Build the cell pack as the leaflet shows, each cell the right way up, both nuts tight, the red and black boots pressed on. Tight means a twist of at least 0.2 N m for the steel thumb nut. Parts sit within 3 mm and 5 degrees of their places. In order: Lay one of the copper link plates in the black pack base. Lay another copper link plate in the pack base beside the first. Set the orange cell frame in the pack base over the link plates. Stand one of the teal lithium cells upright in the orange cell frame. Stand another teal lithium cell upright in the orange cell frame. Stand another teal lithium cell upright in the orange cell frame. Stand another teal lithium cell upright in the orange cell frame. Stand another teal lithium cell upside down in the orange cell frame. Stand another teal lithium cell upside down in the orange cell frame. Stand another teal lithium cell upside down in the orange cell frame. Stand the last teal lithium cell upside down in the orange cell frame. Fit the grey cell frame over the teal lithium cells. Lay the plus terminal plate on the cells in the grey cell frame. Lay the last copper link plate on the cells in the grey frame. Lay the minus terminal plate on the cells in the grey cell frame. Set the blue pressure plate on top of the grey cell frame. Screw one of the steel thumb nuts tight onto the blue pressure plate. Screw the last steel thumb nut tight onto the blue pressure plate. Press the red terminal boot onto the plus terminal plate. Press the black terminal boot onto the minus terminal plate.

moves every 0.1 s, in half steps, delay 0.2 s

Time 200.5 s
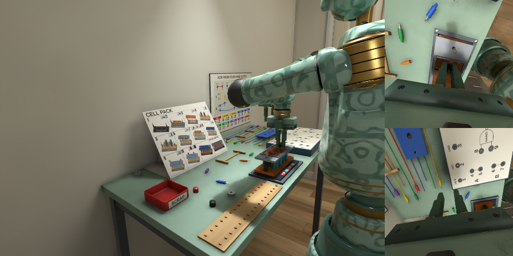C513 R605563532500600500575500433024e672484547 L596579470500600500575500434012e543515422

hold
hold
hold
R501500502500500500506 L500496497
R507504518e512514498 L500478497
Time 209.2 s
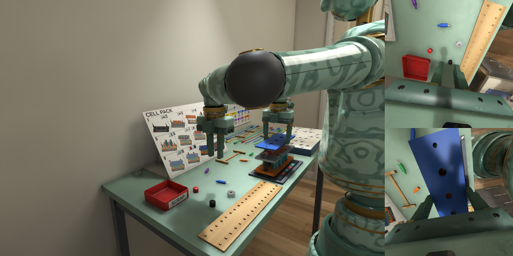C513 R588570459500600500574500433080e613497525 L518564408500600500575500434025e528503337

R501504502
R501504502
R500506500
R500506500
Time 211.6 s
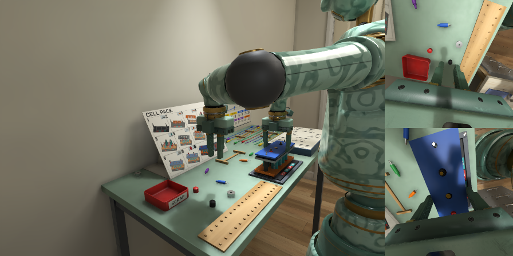C513 R588578460501600500574499433080e613502524 L518564408500600500575500434025e528503337

hold
hold
hold
R502496499 L503502500500498500506
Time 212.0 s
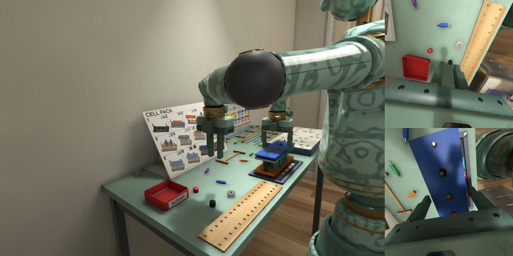C513 R588578460501600500574499433092e613502524 L518564408500600500575500434025e528503337

R500478500498500501500 L513518502500496500500
R501462504 L525536505500494500516
R506462519 L539558509500492500500
R509470539501500502500 L546574511500488500507
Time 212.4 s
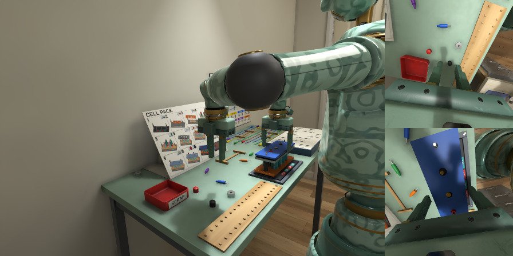C513 R588575460500600499574499433092e613501525 L520566409500600500577500436042e528504337

R516480565 L546580511500488500500
R520488585 L536574509500492500500
R523490596 L522560505500496500500
R524488600 L507542502
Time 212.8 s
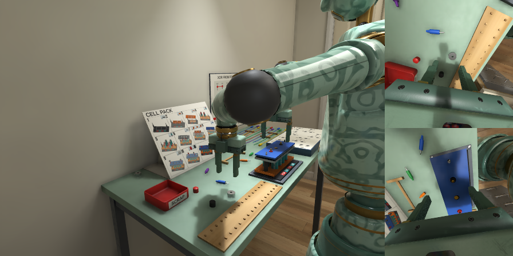C513 R590570468499600499574500433092e620496531 L528580411500600500581500441050e528511340

R524488603 L500520500
R524490603
R525490604
R525488604
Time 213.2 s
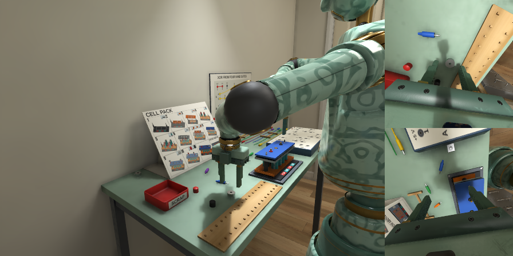C513 R595568491499600499574500433092e640492542 L530590411500600500582500443050e528515342

R524488603
R524490603 L502500499
R523490596
R521490587
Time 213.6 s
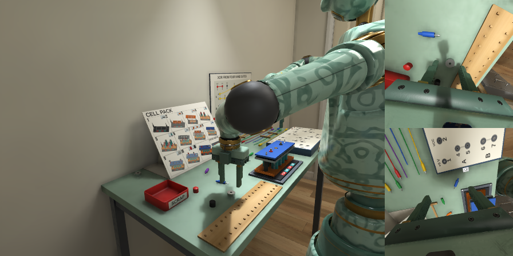C513 R601565513499600499574500433092e660490547 L530589411500600500582500443050e528515342

R516492565
R511496543
R505498522
hold
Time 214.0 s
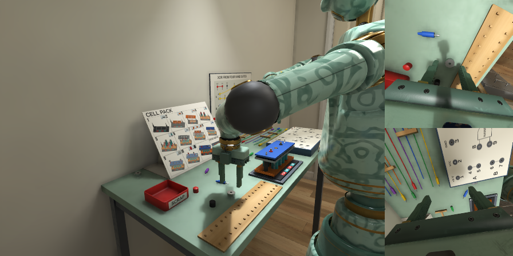C513 R605564529499600498575500433092e673490547 L531590411500600500582500443050e528515342

R500498500
Re497492500
hold
hold
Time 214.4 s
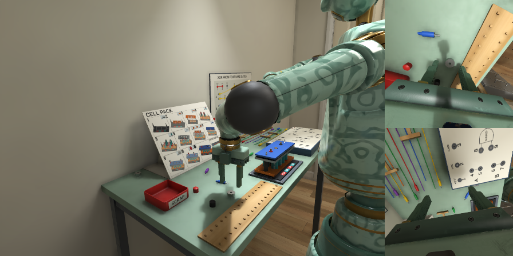C513 R605564531499600499574500433092e674490547 L530590411500600500582500443050e528515342

L500514497502500499497
L502528493502500499495
L501532492
L500530494
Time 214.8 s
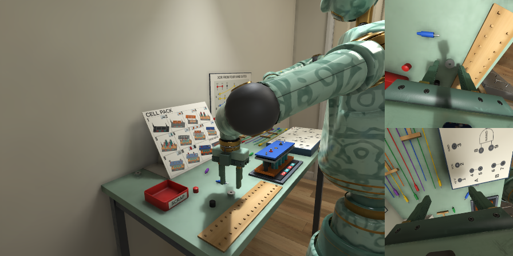C513 R605564531499600499574500433092e674489547 L531592411500600500582500443045e529516341

L500526497
L502522499
hold
L503504500500500500497
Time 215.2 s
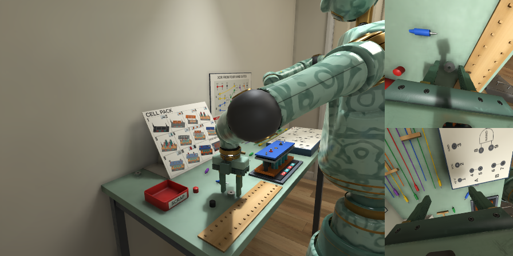C513 R605564531499600499574500433092e674489547 L530597410500600500582500443045e529519341

hold
L500500500500500500460
L500498500500500500460
L500498500500500500490
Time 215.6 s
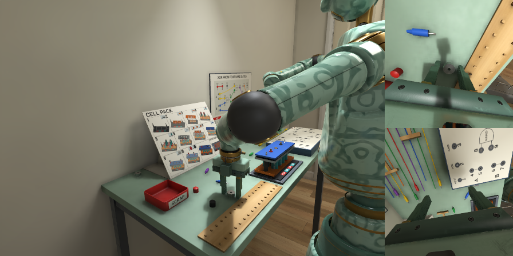C513 R605564531499600499574500433092e674489547 L531599410500600500582500443028e530520342

L502498499500500500490
L502500499500500500490
hold
L500498500
L500498500
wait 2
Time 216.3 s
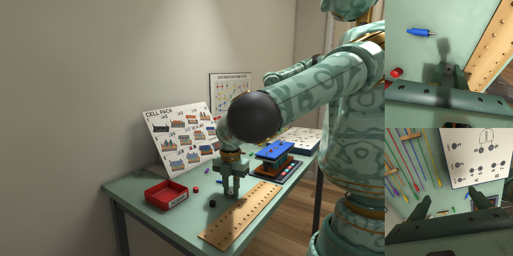C513 R605564531499600499574500433092e674489547 L531599410500600500582500443024e530520342

hold
L501476502
L505452503500498500500
L519436513500492500500
L536430527500484500500
L554436546500474500500
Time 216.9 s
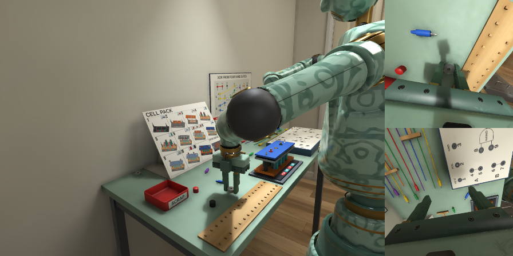C513 R605564531500600499574500433092e674489547 L531594410500600500582500443024e529518341

R500500500 L567446558499466498500
L576454562499464498500
L577454563499464498500
L577456563500462500500
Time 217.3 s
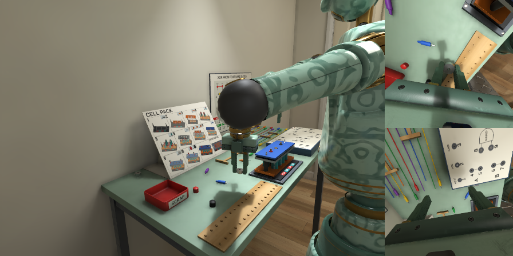C513 R605564531500600499574500433092e674489547 L542581419500600501591500459024e525514349

L576456562500462500500
L573458559499464498500
L565462552499468498500
L550478541502474499500
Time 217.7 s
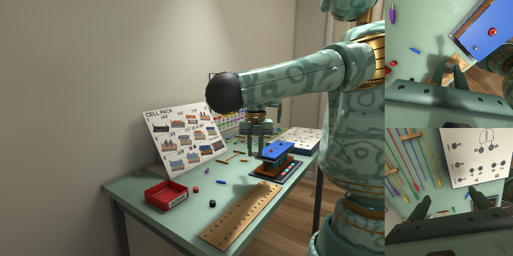C513 R605564531500600499574500433092e673489547 L558571432499600501599501485024e521510370

L534494528502482499500
L520514514
L507524505
L503520500500498500500
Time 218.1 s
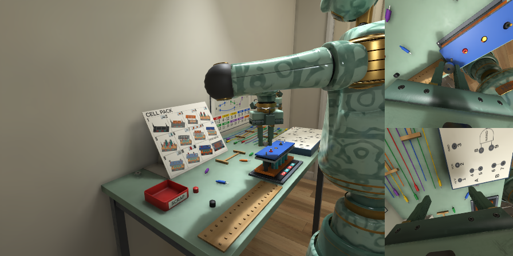C513 R605564531500600499574500433092e673489547 L569567441500600500600500504024e522505387

L500506500
hold
hold
hold
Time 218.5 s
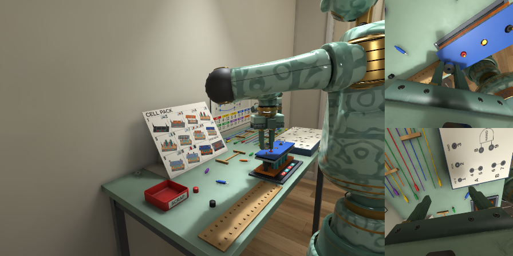C513 R605564531499600499574500433092e674489547 L570570442500600500600500505024e523507388

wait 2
L502500499
L502504499
L500508497
L500508497
L502506499
L502502499
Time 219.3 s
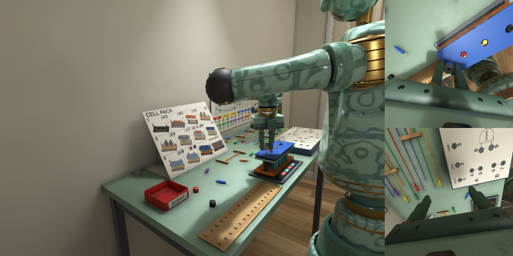C513 R605564531499600499574500433092e674489547 L570571442500600500600500505024e523508388

L502502499
L502502499
L500504500
L500504500
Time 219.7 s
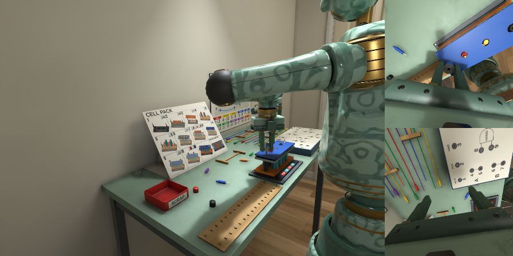C513 R605564531499600499574500433092e674489547 L570572442500600500600500505024e523509388

L502506499
L502508499
L500508500
L500508500
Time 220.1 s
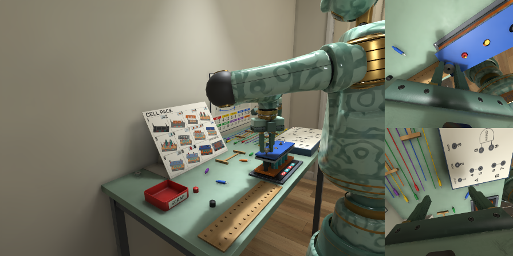C513 R605564531499600499574500433092e674489547 L570573442500600500600500505024e523509388

L502508499
L502506499
L500498500
hold
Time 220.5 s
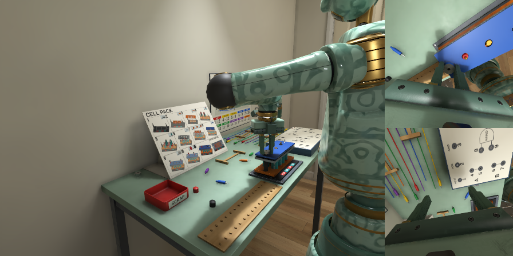C513 R605564531499600499574500433092e674489547 L570575442500600500600500505024e523511388

hold
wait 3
L502498499502530499500
L502498499502562499500
L502498499500584500500
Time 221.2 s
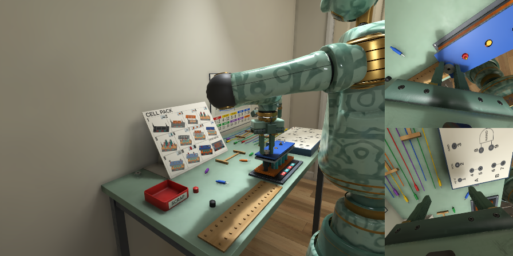C513 R605564531499600499574500433092e674489547 L570575442500600500600500503024e523511388

L500498500500596500500
L500498500500602500500e505524496
L500498500500602500500
L500498500502602499500
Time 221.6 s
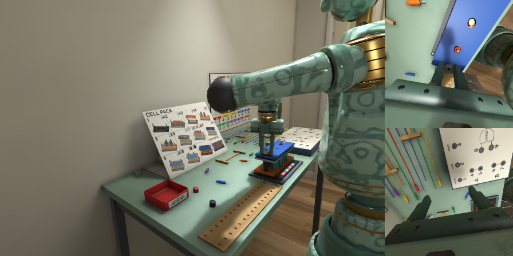C513 R605564531499600499574500433092e674489547 L570575442500600500582500443024e524513387

L500498500502602499500
L500498500503604500500
L500498500501604502500
L500498500501602502500e506524495
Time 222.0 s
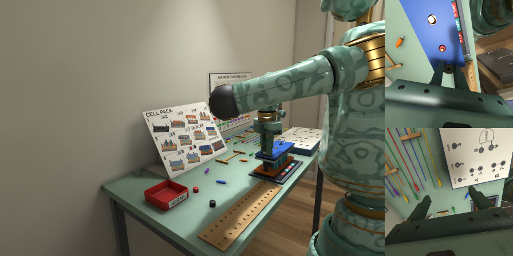C513 R605564531499600499574500433092e674489547 L570575442501600500530499405024e525518386

L500498500502602499500
L500498500502604499500
L500498500503604500500
L500498500503602500500
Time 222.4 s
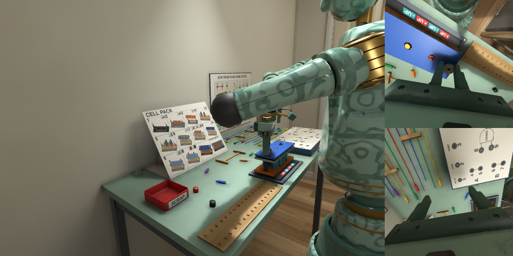C513 R605564531499600499574500433092e674489547 L570575442500600499456499410024e526522385

L500498500502604499500e509528495
L500498500502604499500
L503498500502604499500
L503498500502602499500
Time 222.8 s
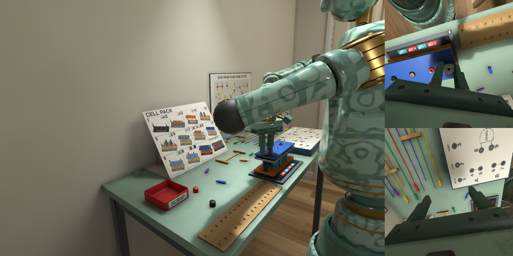C513 R605564531500600499574500433092e674489547 L570575442500600499403500474024e527526384

L503498500502602499500e513528494
L503498500502604499500
L503498500502602499500
L503498500502590499500
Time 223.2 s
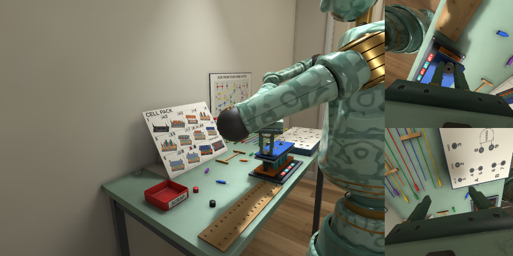C513 R605564531499600499574500433092e674489547 L570575442499600499412500547024e529531384

L503498500502574499500
L503498500502544499500
L503498500502512499513
L503498500502470499500e499500498
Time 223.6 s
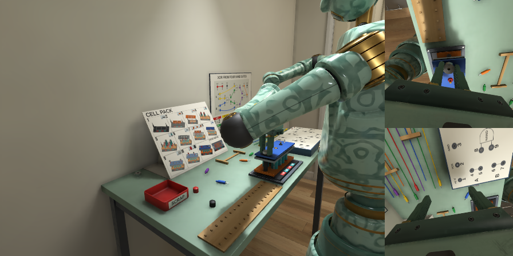C513 R605564531500600499574500433092e674489547 L570575442499600500451500587024e531536383

L502500499500436500500
L500500500500410500500
L500500500500396500500e488476502
L500498500500390500500
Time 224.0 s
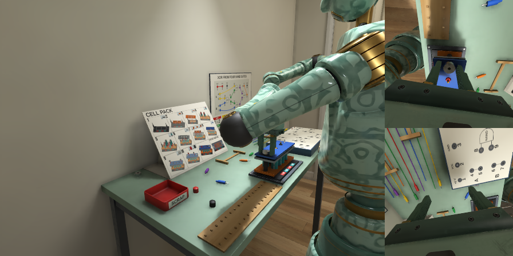C513 R605564531499600499574500433092e674489547 L570575442499600500432500573037e531535383

L502498499499388498500
L502500499499390498500e490478501
L500500497500388500500
L499498498500388500500
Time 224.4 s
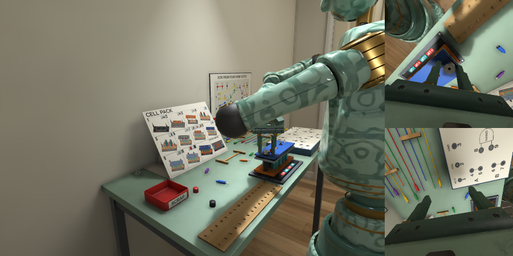C513 R605564531499600499574500433092e674489547 L570575442500600500401500511037e528529384

L502498499500390500500e491478505
L500500500500388500500
L500500500499390498500
L500498500499388498500e494478502
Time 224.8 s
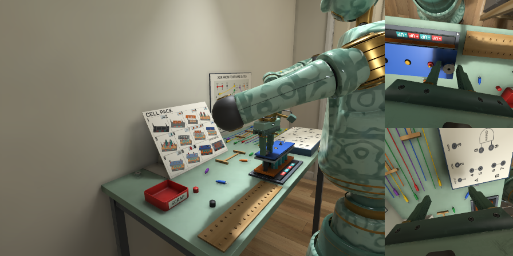C513 R605564531500600499574500433092e674489547 L570575442500600500431500428037e526524384

L502498499497388500500
L502500499498388501500
L502500499500388500500e495480504
L500498500500390500500
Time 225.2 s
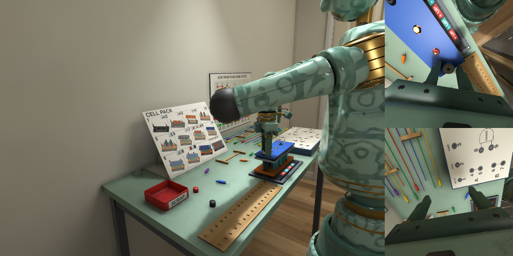C513 R605564531499600499574500433092e674489547 L570575442500600500506500400037e525519385

L500498500499388498500
L500498500500390500500e498480507
L502500499500388500500
L502500499499388498500
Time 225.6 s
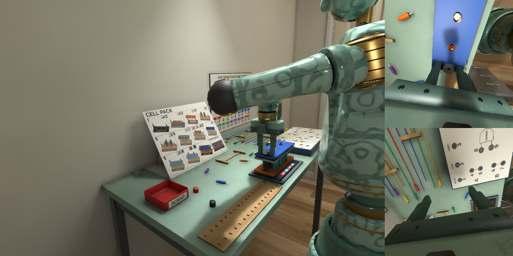C513 R605564531500600499574500433092e674489547 L570575442501600500570500429037e524514386

L500498500499388498500e500484506
L500498500498388501500
L502498499500390500500
L502500499500390500500
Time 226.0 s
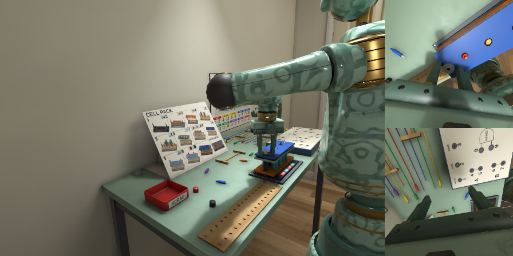C513 R605564531499600499574500433092e674489547 L570575442500600500599500513037e523511387

L500500500500390500500e500484506
L500500500499402498500
L500498500499420498500
L502498499500452500500
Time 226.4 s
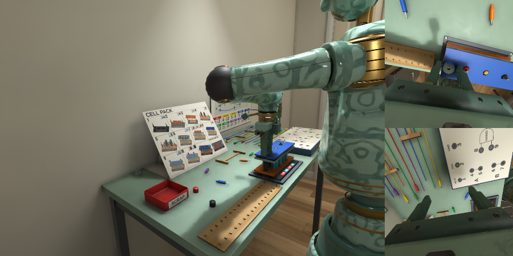C513 R605564531500600499574500433092e674489547 L570575442499600501567500574037e523506389

hold
hold
hold
L500500500500532500463
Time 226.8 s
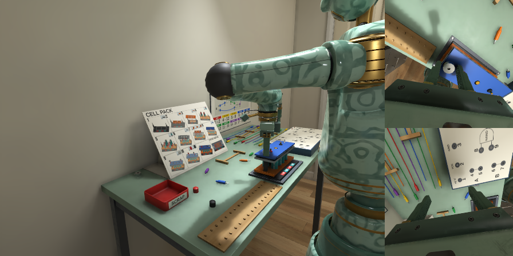C513 R605564531500600499574500433092e674489547 L570575442500600500534500594037e523504390

L500500500500566500500
L502500499500592500500e499520493
L502500499500604500500
L502500499502610499500
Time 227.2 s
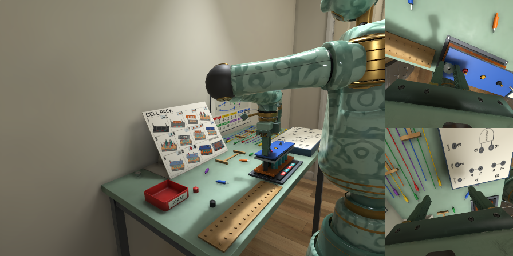C513 R605564531499600499574500433092e673489547 L570575442500600500562500579024e523505389

L502500499502612499500
L503500500502612499500e502524493
L503500500502610499500
L503500500502612499500
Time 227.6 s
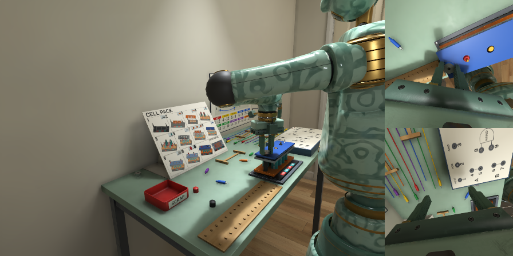C513 R605564531499600499574500433092e674489547 L570575442500600500598500520024e523509388

L503500500502612499500e504526492
L503500500502612499500
L503500500502612499500
L503500500502610499500
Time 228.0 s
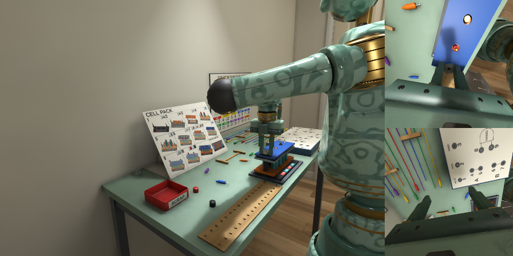C513 R605564531499600499574500433092e674489547 L570575442500600500575500434024e524514387

L503498500502612499500e506528492
L504498499502612499500
L504498499502612499500
L504498499502612499500
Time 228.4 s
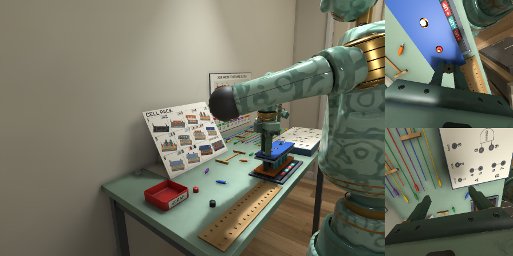C513 R605564531500600499574500433092e674489547 L570575442500600500503500400024e525518386

L503498500502610499500e508526494
L503498500502612499500
L502498499502612499500
L502498499502612499500e510526494
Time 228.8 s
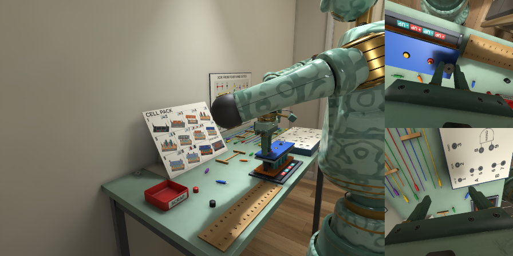C513 R605564531500600499574500433092e674489547 L570575442499600500429499429024e526523385

L502498499502612499500
L502498499502610499500
L502498499500612500500e512528495
L502498499500612500500
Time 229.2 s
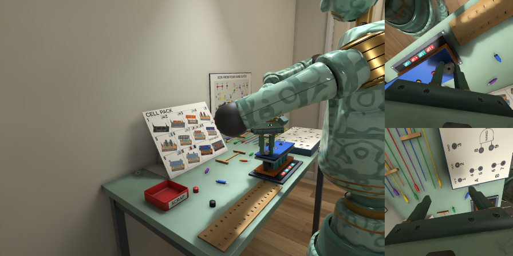C513 R605564531499600499574500433092e674489547 L570575442499600500400499493024e528528384

L500498500502608499500
L500498500502598499500
L500498500500580500500
L500498500500548500500e509516498
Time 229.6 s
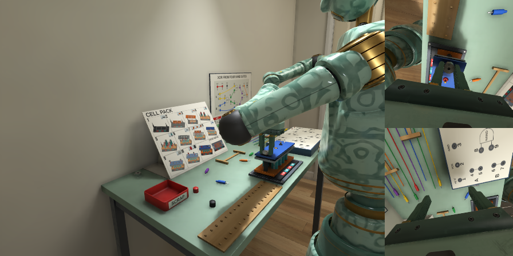C513 R605564531499600499574500433092e674489547 L570576442499600500433500574024e530534383

L500498500500512500513
L500498500500470500500
L502500499500436500500
L502500499500410500500
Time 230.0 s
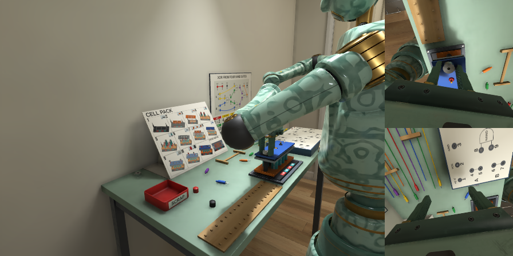C513 R605564531499600499574500433092e674489547 L570575442499600500456500590036e532537383

L502500499499396498500e487478503
L500498500499390498500
L500498500500390500500
L502498499500390500500e491476502
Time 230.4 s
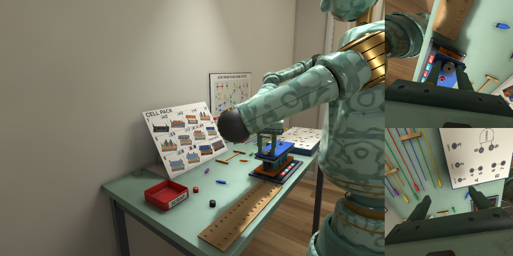C513 R605564531499600499574500433092e673489547 L570576442500600500413500549037e530532384

L502500499500388500500
L502500499500388500500
L502500499499388498500e493478504
L500498500499388498500
